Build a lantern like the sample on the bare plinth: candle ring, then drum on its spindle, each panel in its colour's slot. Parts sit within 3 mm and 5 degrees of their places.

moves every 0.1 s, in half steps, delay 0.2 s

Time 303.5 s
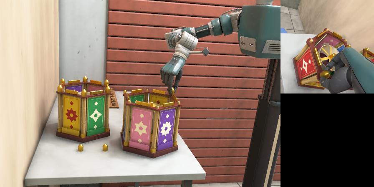C516 R540578532500600501439501421006t516532624i515561625m507545563r490543556l478541551e550533634

hold
R503502499
hold
hold
R503500499t501510497i502491497
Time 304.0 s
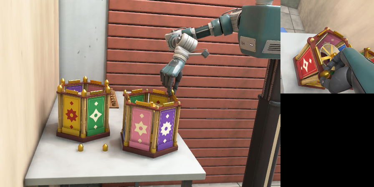C516 R540579532500600501439501421006t516532624i515561625m507545563r490543556l478541551e550534634

R503498499t500503499i500497499
Rt500499500i500501500
R502496496t500499500
Rt500498500i500502500
R503492499t500498500i500502500
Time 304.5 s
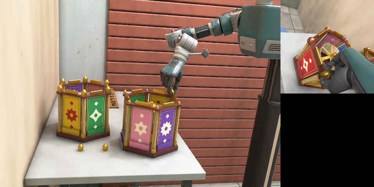C516 R540579532500600501439501421009t516530624i515563625m507545563r490543556l478541551e550534634

R503470499t500494500i500506500m500500502r500499501l500499501
R498444504t500491500i500509500r500498504l501498503e488466503
R489434521502504501500m500498507r500499504l501498505e490458520
R479440545500506500500t499496500m500498508r500499507e499460543
R463460571500510500500m500499507
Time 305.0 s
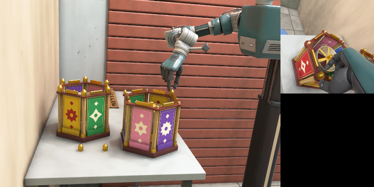C516 R538570533500600502439501421021t516522624i515571625m507544566r490541559l479539554e548529635

R453480591500512500500m500500505r500499505l500500502
R448508598500514500500r500500502
R449530596500512500500l500500502
R451546590500514500500r500500501
R452552588500514500500l501500502e544504566
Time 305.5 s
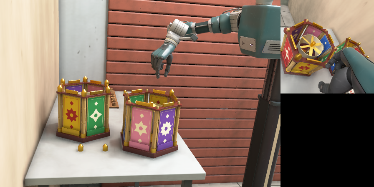C516 R525569558500600501430501428022t515521624i515573625m507543574r490540565l478539558e555525655

R454556589500516500500e543500562
R453554591499516502500
R454554589499516502500
R454554589500516500500
R451552590500516500500
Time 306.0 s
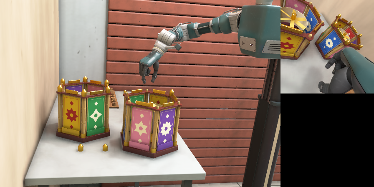C516 R512583581500600500421500439022t515521624i515573625m507543574r490540566l479539559e566526670

R451550590500516500500
R453552591499516502500
R454554589501514503500
R455558587501514503500e514500513
R457562582500514500500e507506503
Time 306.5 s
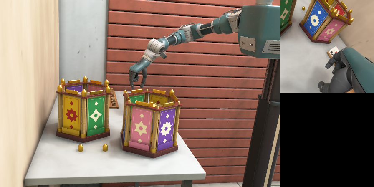C516 R499597604500600500413500450022t515521624i515573625m507543574r490540566l479539559e573527677

R461574577500514500500e505514498
R467582569500512500500
R478582547501510503500
R487574525499508502500
R496546509
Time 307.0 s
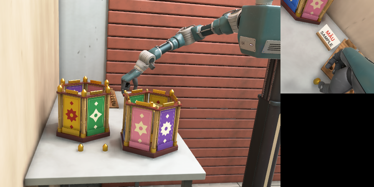C516 R490617621500600500409500459022t515521624i515573625m507543574r490540566l479539559e573532675

R501518503502502501500
hold
hold
hold
hold
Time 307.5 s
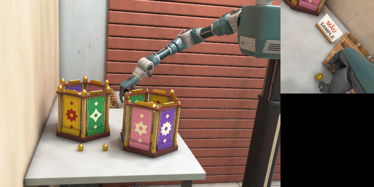C516 R490621621500600500408500461022t515521624i515573625m507543574r490540566l479539559e573535673

R502498496
hold
hold
R503498497
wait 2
R503510497t500504500i499496500
R505522498498502499500
R505528498t500504500i500496500
R503526499t500503500i500495500
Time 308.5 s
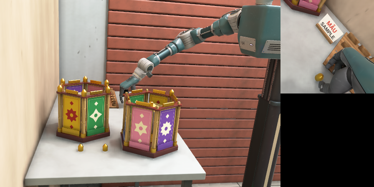C516 R490624621500600499408500461017t515524624i515570625m507543574r490540566l479539559e573536672

R503520497t500503500i500495500
R503514497t500503500i500495500
R503506499t500503500i501495500
Rt500503500i501495500
Rt500503500i501495500
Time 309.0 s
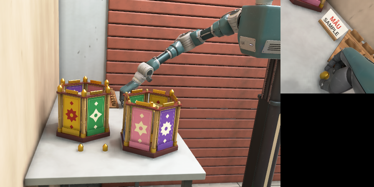C516 R490628621500600499408500461010t515528624i515563625m507543574r490540566l479539559e573538670

Rt500504500i500495500
R503496499t500502500i500496499
R503494499t500508498i501491497m500501498r500500498l500500498
R503490499t501513496i502487495m500500497r500500497
R503482497t501512496i502490496m500500497l501500497
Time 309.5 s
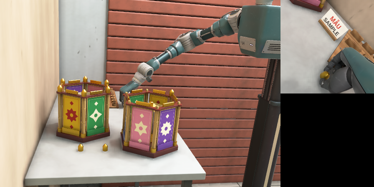C516 R490628621500600499408500461008t515529625i516560626m507543574r490540566l479539559e573538671

R505460493501496503500t501507498i501495498m500500497r500500497
R506436485499490502500t501505499i501496499m500500497r500500497l501501498
R509418469500484500500m500500497r500500497l500500498
R514412452501480498500t500504499m500500497r500500497l500500498
R522416433500478500500m500500497l500501498e487466505
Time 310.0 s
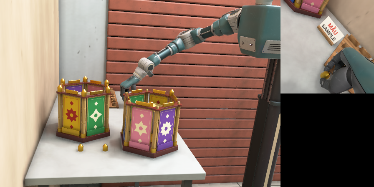C516 R491616619499600499410499456007t515530624i516560625m507544569r490540561l479540555e573533674

R525422424500476500500t500506499i500493498m500500497r500501498
R528430418500476500500t500505499i500495498m500501498r500501498l500501499
R527434416500474500500t501505499l500501499
R526436413500472500500r500501499
R526434413501472498500r500502499
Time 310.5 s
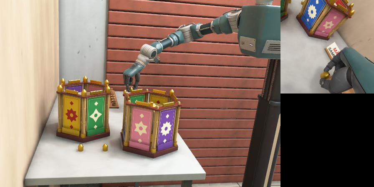C516 R497595598499600500423499436008t515529624i516560625m507545565r490541558l478541553e570527674

R527434416501472498500
R527434416498472499500e467480471
R527432416498472499500
R527432416500474500500
R526436411500474500500
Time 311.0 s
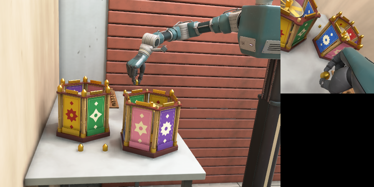C516 R503578577500600499441499419008t515529624i516560625m507545565r490543558l478541552e562522667

R527442409500474500500
R527454405500474500500
R530470402500476500500e462492436
R530496402500478500500e464498431
R527518409500480500500
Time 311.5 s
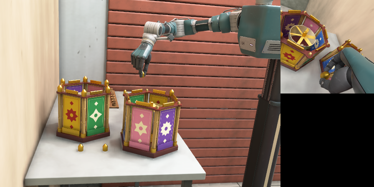C516 R509568556500600500459499409008t515529624i516560625m507545565r490543558l478541552e552519653

R522536433498484499500
R515538459498490499500
R507526483t500507498
R505510493499498502500t500506498
R503500499
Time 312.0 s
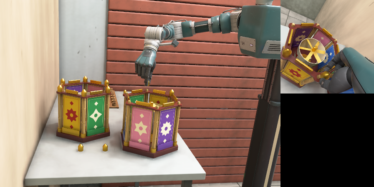C516 R514574541501600499470499405008t515530624i516560625m507545565r490543558l478541552e549523642

Rt500505499
hold
hold
R503502499501500498500
R503504499
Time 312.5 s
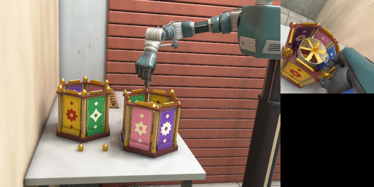C516 R514574541500600499470499405008t515530624i516560625m507545565r490543558l478541552e549523642

R503508497502500496500
R503510497501500498500
R503510497
R503508499
R503508499
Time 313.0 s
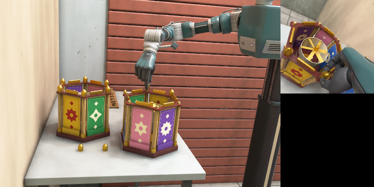C516 R514577541502600499470500404008t515530624i516560625m507545565r490543558l478541552e549524641

R503510499
R503510499
R503510499
R503508499
hold
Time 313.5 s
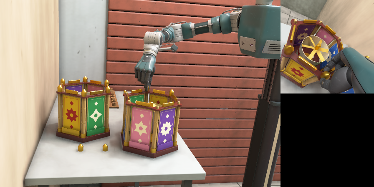C516 R514579541502600499470500405008t515530624i516560625m507545565r490543558l478541552e549526641

hold
Rt500504499i500497499
R501498498t500501500i500499500
Rt500499500i500501500
R503496497t500498500i500501500
R503496497t500498500i500502500
R503492499t500498500i500503500
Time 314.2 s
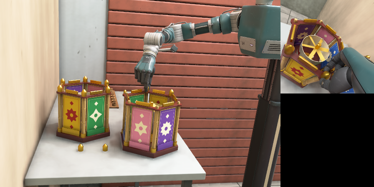C516 R514579541502600499470500405010t515528624i516561625m507545565r490543558l478541552e549526641

R503470499t500495500i500507500m500500501r500499501l500499501
R501446503500502500500t500492500i499510500m500500502r500500503l500498504
R501436518500508500500t500494500m500497505r499500504l500499503
R500442541500512500500m499499507r500500504l500500503
R498460573500518500500i500502500r500500503l500500503e521474563
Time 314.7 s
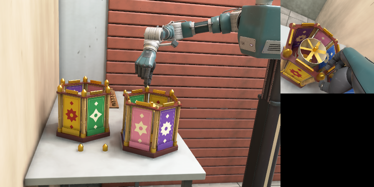C516 R514570542502600499468500405021t515521624i515571625m507544567r490542560l478540555e549522643

R494476593500522500500m500501504l500500502e531476576
R493500604502526501500r500500502l500500502
R494522602502528501500l501500501
R494540597501530498500r500499501
R494550593501530498500r500499501
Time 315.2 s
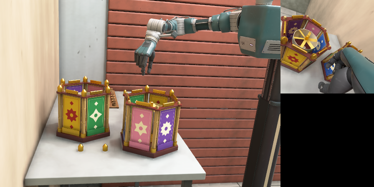C516 R511568568501600499448500415023t515520624i515573625m507543574r490542564l478540559e557518662

R494556593502530501500l500499501
R494558591502530501500r500499501
R494558591502532501500
R494558591502532501500
R494556593502532501500e545498538
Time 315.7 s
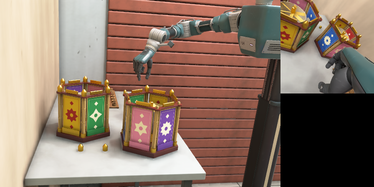C516 R509582592501600499426500432023t515520624i515573625m507543574r490540566l478539560e570521676

R494554593500532500500
R494554593500532500500
R494558591502530501500
R493560588502530501500
R495564585501528503500
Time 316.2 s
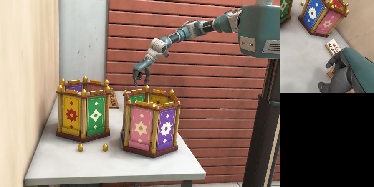C516 R507596614501600499412501453023t515520624i515573625m507543574r490540566l478539560e581522684

R494574576501526503500
R496582566502524501500
R499580543502522501500
R501570524502516501500
R501544507500510500500
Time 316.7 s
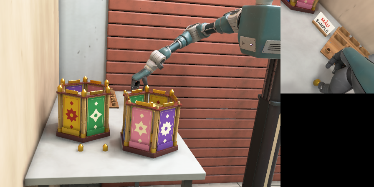C516 R505615632501600500404501474023t515520624i515573625m507543574r490540566l478539560e585527685

hold
hold
hold
R504510502501500503500t500505500i500496500
R504522502
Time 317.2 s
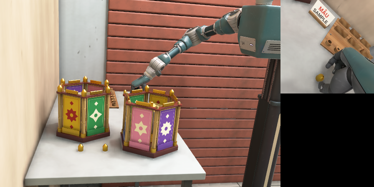C516 R505621633501600500402501478023t515520624i515573625m507543574r490540566l478539560e585531684

R504530502501498503500i500496500
R500526500t500504500i500496500
R503520499i500496500
R501514498t500504500i500496500e492502494
Rt500504500i500495500e493498497
